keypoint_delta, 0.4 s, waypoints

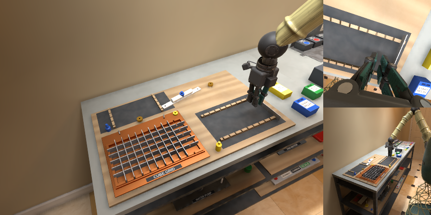R 331 543 597, -1 100 0, 92 1 38, 13. Base. Camera 1490, -6 68 73, 100 9 0

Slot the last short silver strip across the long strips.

R554518523500500502500500502 B500500500
